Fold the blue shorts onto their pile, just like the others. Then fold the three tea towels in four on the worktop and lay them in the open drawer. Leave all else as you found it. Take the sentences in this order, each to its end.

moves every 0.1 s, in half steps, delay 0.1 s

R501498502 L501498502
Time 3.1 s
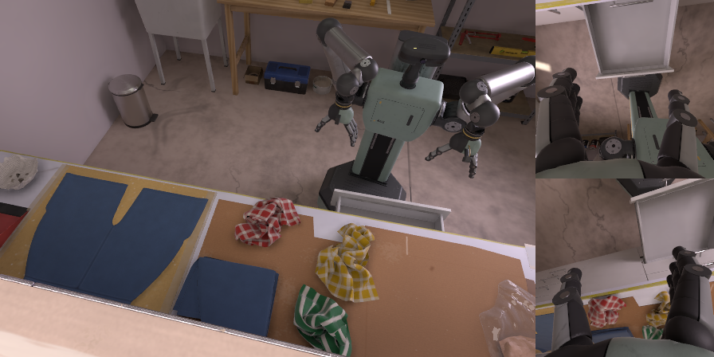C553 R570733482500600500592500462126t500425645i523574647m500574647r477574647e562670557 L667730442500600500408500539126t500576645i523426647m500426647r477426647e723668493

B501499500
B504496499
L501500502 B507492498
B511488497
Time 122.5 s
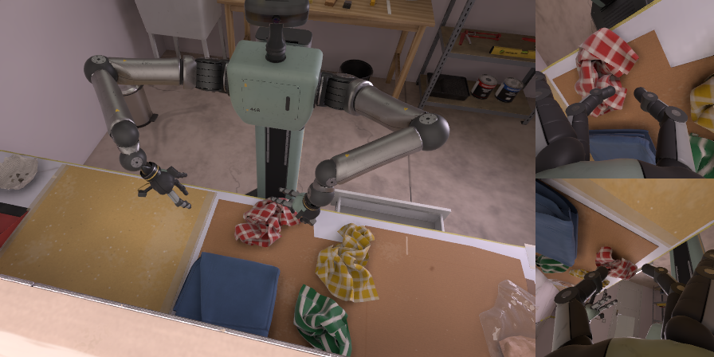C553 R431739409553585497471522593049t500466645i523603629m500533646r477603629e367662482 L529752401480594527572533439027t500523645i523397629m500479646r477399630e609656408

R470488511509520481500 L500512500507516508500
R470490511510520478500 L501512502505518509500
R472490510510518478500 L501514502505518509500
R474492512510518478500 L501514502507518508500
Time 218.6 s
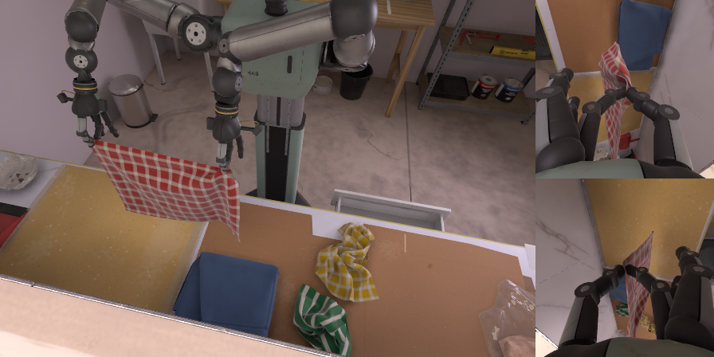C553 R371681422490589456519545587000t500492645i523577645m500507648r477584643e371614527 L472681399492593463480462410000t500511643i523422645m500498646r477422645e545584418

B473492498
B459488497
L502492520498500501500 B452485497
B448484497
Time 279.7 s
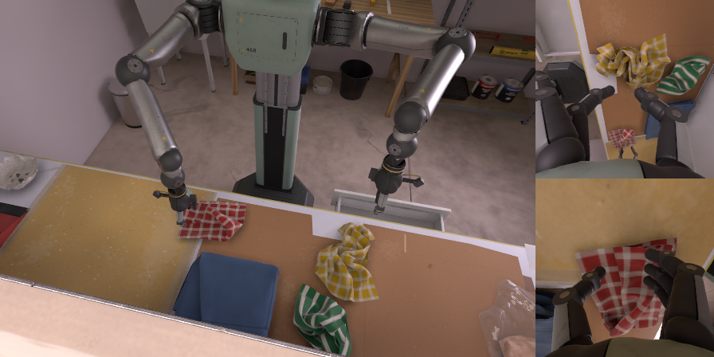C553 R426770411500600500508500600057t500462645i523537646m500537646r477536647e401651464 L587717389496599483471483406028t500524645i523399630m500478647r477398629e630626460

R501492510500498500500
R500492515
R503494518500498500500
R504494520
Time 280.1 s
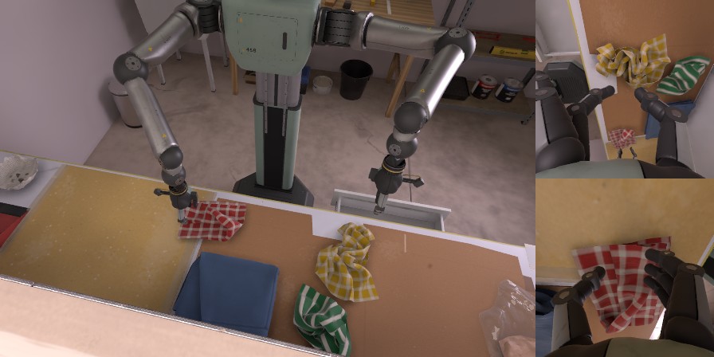C553 R427768413500600500506500600058t500462645i523537646m500537646r477536647e399649465 L587717389496599483471483406028t500524645i523399630m500478647r477398629e630626460

R504496522499498498500
R504496520
R503498518500498500500
R505498515
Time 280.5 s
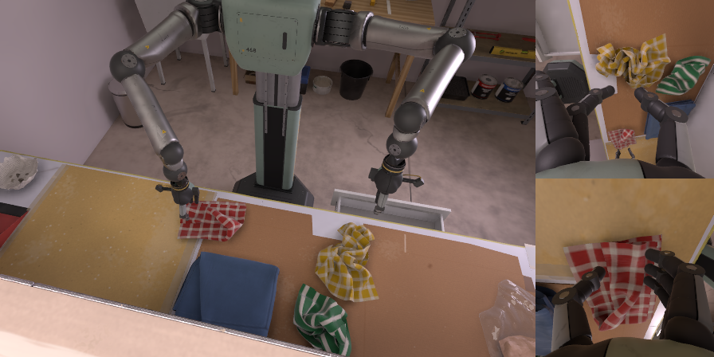C553 R428767417500600499505500600058t500462645i523537646m500537646r477536647e397649467 L587717389496599483471483406028t500524645i523399630m500478647r477398629e630626460

R501498512
hold
hold
hold
R499506504
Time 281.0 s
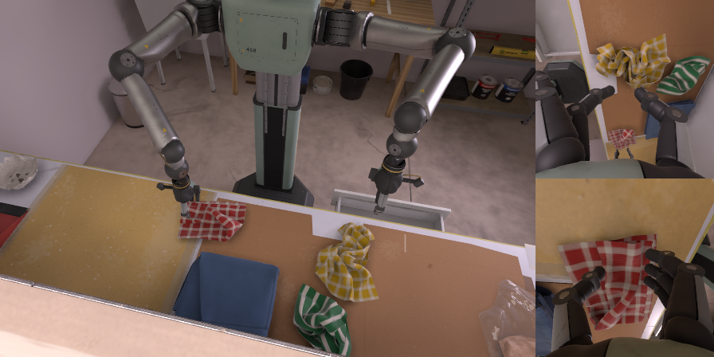C553 R429767418500600500504500600058t500462645i523537646m500537646r477536647e396648467 L587717389496599483471483406028t500524645i523399630m500478647r477398629e630626460

R501512504
R502518506
R500522506
R500522506
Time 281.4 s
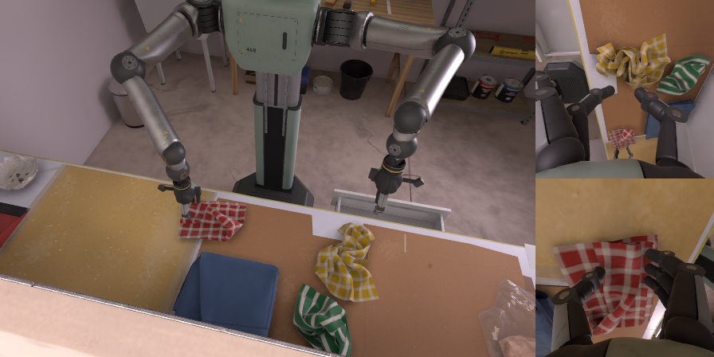C553 R429771419500600500505500600058t500462645i523537646m500537646r477536647e397651467 L587717389496599483471483406028t500524645i523399630m500478647r477398629e630626460

R502522506
R502520506
R500514506
R499506504
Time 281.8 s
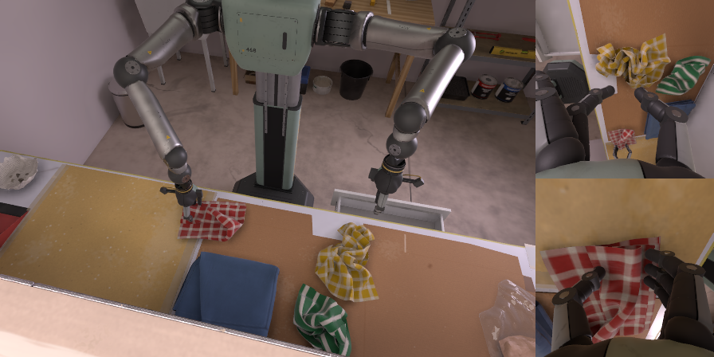C553 R430775419500600500504500600057t500462645i523537646m500537646r477536647e398653467 L587717389496599483471483406028t500524645i523399630m500478647r477398629e630626460

Rr500501500
hold
Ri500501501
Rt500498500i500502501m500502501r500503500
R500504500t500494500i500506501m500506501r500507500
R499504498t500489500i500511500m500511500r500512500
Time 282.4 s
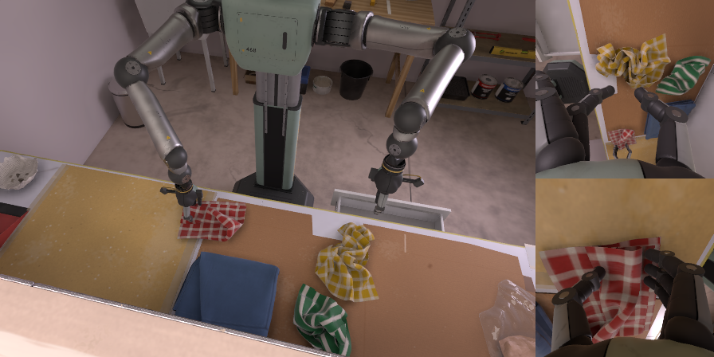C553 R430775419500600500504500600058t500461645i523537647m500537647r477537646e398654466 L587717389496599483471483406028t500524645i523399630m500478647r477398629e630626460

R499504498t500484500i500515500m500515500r500516500
R500504500t500486499i500519499m500518499r500519499
R498504501t500489499i500520498m500519498r500520498
R498502499t500490500i500520498m500519498r500520498
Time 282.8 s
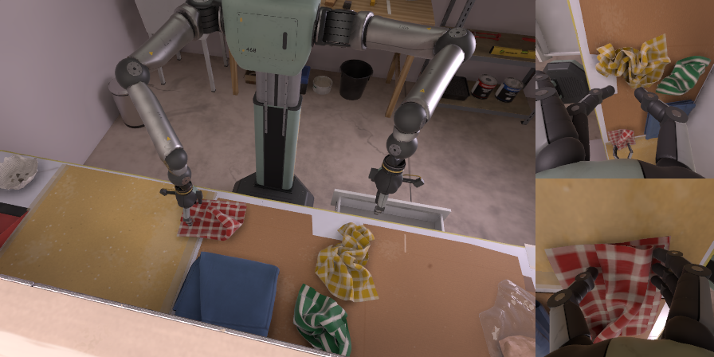C553 R430776418500600500504500600085t500448645i523551647m500551647r477551647e399654466 L587717389496599483471483406028t500524645i523399630m500478647r477398629e630626460

R498502499t500489500i500518497m500518497r500519497
R499500498t500490501i500516497m500517497r500517497
R499500496t500491501i500514497m500515497r500515497
R499498496t500491500i500505500m500505500r500502501
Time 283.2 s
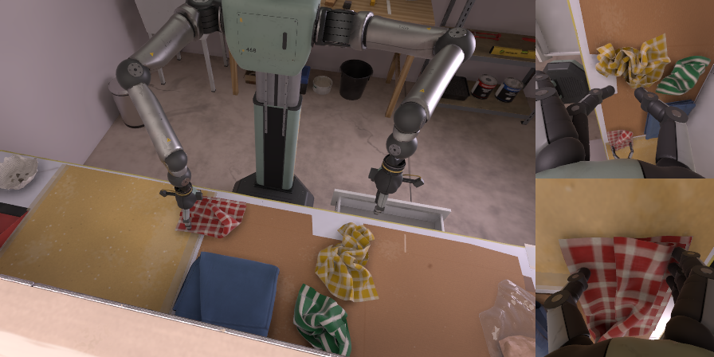C553 R430776417500600500504500600118t500437645i523574644m500573644r477574644e400655466 L587717389496599483471483406028t500524645i523399630m500478647r477398629e630626460

R499498496i500494503m500494503r500492503
R498498494t500495499i500489504m500489504r500489504
R497500497
R497500497t500499500i500495502m500494502r500495502
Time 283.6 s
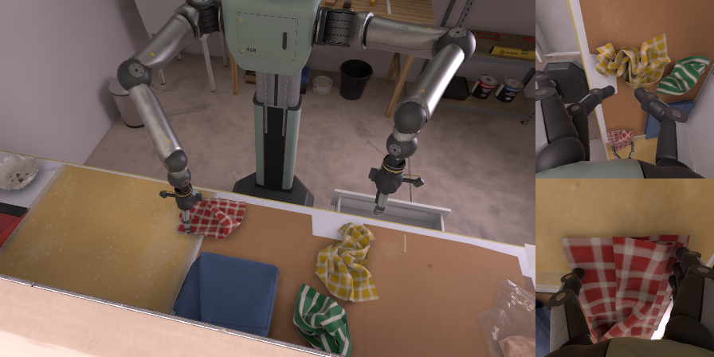C553 R430776416500600500504500600126t500429645i523575645m500575645r477574645e401655465 L587717389496599483471483406028t500524645i523399630m500478647r477398629e630626460

R499500496i500496501
R498500494m500496501r500496501
R498500494i500497501m500496501
R499500496
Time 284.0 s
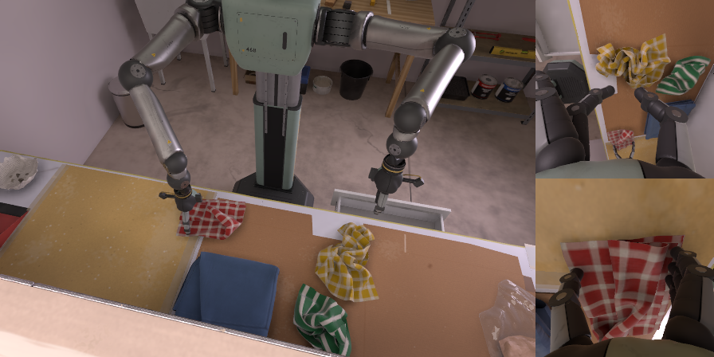C553 R429776414500600500504500600125t500428645i523570646m500570646r477570647e402655464 L587717389496599483471483406028t500524645i523399630m500478647r477398629e630626460

R499500496
R499500496
R499500496i500498500
R496500495
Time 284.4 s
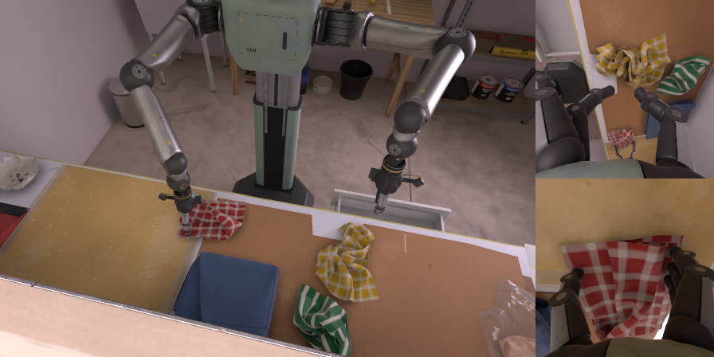C553 R430776413500600500504500600124t500428645i523570647m500570646r477569647e403655464 L587717389496599483471483406028t500524645i523399630m500478647r477398629e630626460

R496500495
R499500496
Ri500500501r500500501
hold
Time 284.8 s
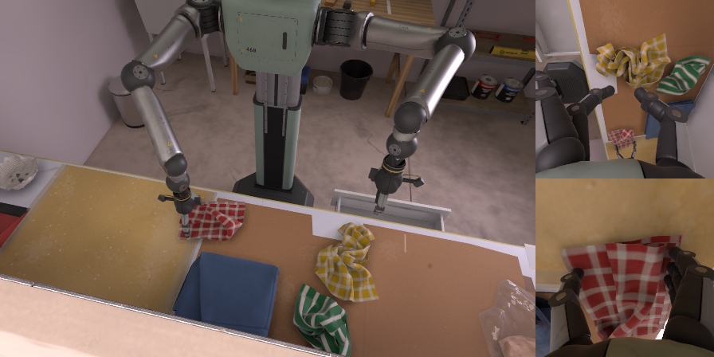C553 R429776412500600500504500600124t500428645i523569647m500569647r477569647e404655463 L587717389496599483471483406028t500524645i523399630m500478647r477398629e630626460

Rm500499501r500499500
Rr500499500
Rt500502500i500499500m500497501 L497498503
R498490501t500505500i500496499m500494500r500497500 L490498507500496500500
R498478501t500508500i500493500m500491500r500493500 L476500511499492502500
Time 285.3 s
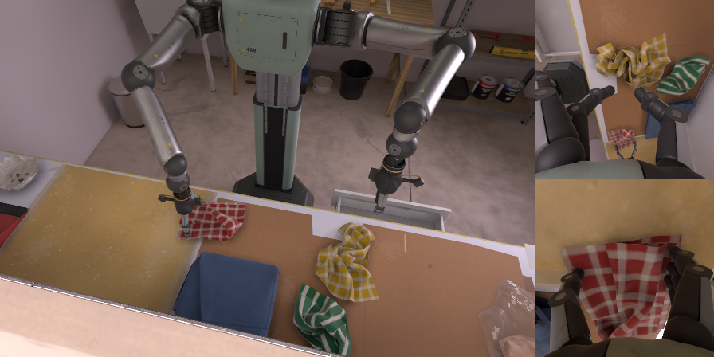C553 R429776412500600500504500600122t500429645i523569647m500569647r477569647e404655463 L587717389496599483471483406028t500524645i523399630m500478647r477398629e630626460

R496464501t500510499i500491499m500490499r500490499e494472500 L463504515499488502500
R497454503t500509499i500490499m500490499r500490499 L452506522499484502500
R498452501499496498500t500507500i500490500m500490500r500490500 L441508526497480505500
R500456500499490496500t500506500i500490500m500489500r500490500 L431512529498476507500
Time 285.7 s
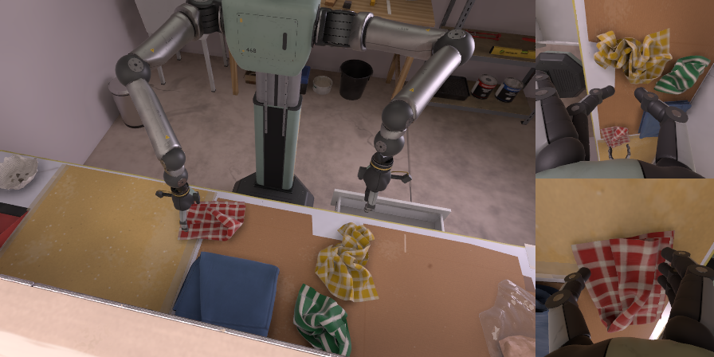C553 R429768411500600500504500600098t500440645i523557646m500556646r477557646e401650464 L578718392496598482481481404028t500524645i523399630m500478647r477398629e629627459

R499462498497482497500t500506500i500489500m500489500r500489500 L423514529498474507500
R501468498496478495500t500508500i500488500m500488500r500488500 L421516529498474507500
R505472496496476493500t500508500i500488500m500488500r500488500 L422520531498472507500
R507474494496476493500t500509500i500488500m500489500r500488500 L424520531496472507500e460496462
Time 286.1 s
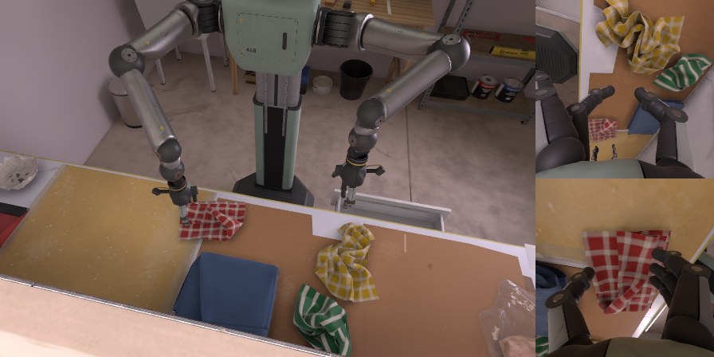C553 R430760410504600498490503599078t500446645i523544647m500542647r477544646e398644465 L562722398495598479502479402028t500524645i523399630m500478647r477398629e624627453

R510474493496476493500t500509500i500495500m500495500r500495500 L424520531496472507500
R512474492494476493500t500510500i500495500m500496500r500495500 L425522528498472507500
R516476489494476493500t500510500i500497500r500496500 L425524528498472509500
R519478486496476495500t500510500i500497500e503504497 L425524528496474509500
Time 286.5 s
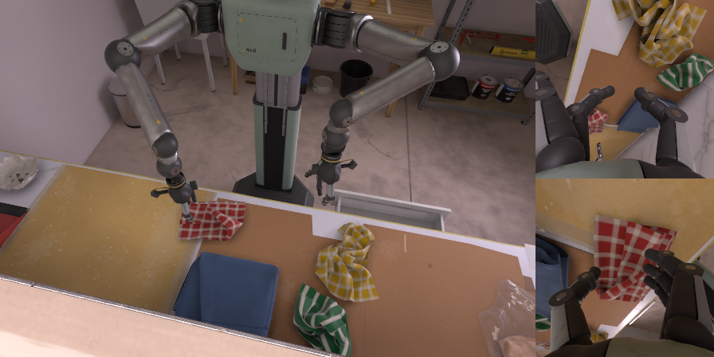C553 R432754408509599495472508596061t500456645i523536647m500535647r477536647e397640467 L545727404495597476524478405028t500524645i523399630m500478647r477398629e614627445

R521482487496476495500t500504500i500496500m500496500r500497500 L424526526496474509500e433510457
R521484487496476493500t500514498i500491499m500491499r500491499 L427528528496474509500
R526482482494476493500t500502500i500499500m500499500r500499500 L427530528495474510500
R528488483494476493500t500501500i500502500m500502500 L429534527496474509500
